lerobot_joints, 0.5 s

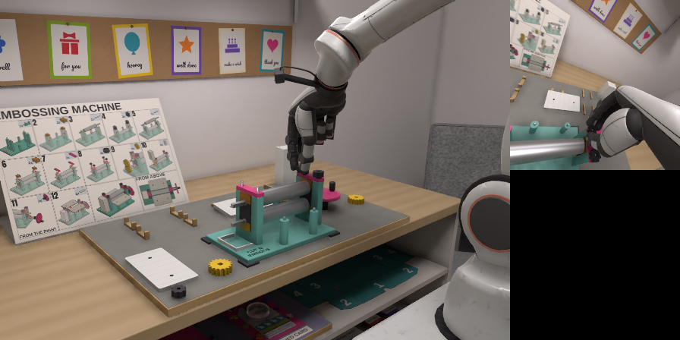R joints 5 -13 129 -38 36 36, 539 -72 157, 3 0 -100, 88 -48 2, 12, tips 21 51 176, 35 83 178, 9 86 177, -14 60 80, -31 59 72. Torso joints 476. Base. Camera -160 634 415, 75 -61 -27, -63 -78 2
{"j1.pos": 4.6, "j2.pos": -12.8, "j3.pos": 128.9, "j4.pos": -37.5, "j5.pos": 36.0, "j6.pos": 35.6, "grip.pos": 9, "thumb_x.pos": 21.0, "thumb_y.pos": 50.8, "thumb_z.pos": 175.9, "index_x.pos": 34.8, "index_y.pos": 82.8, "index_z.pos": 178.1, "middle_x.pos": 8.7, "middle_y.pos": 85.7, "middle_z.pos": 177.4, "ring_x.pos": -14.1, "ring_y.pos": 60.3, "ring_z.pos": 79.6, "little_x.pos": -30.9, "little_y.pos": 59.1, "little_z.pos": 72.2, "t1.pos": 475.8, "forward.pos": 0.0, "left.pos": 0.0, "turn_left.pos": 0.0}

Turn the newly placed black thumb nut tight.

{"j1.pos": -6.0, "j2.pos": -3.5, "j3.pos": 119.6, "j4.pos": -61.9, "j5.pos": 68.0, "j6.pos": 74.0, "grip.pos": 0, "thumb_x.pos": 25.0, "thumb_y.pos": 73.7, "thumb_z.pos": 167.9, "index_x.pos": 31.6, "index_y.pos": 69.5, "index_z.pos": 173.2, "middle_x.pos": 8.3, "middle_y.pos": 75.7, "middle_z.pos": 173.2, "ring_x.pos": -14.3, "ring_y.pos": 60.6, "ring_z.pos": 79.2, "little_x.pos": -30.3, "little_y.pos": 59.1, "little_z.pos": 72.2, "t1.pos": 476.0, "forward.pos": 0.1, "left.pos": 0.1, "turn_left.pos": 0.0}
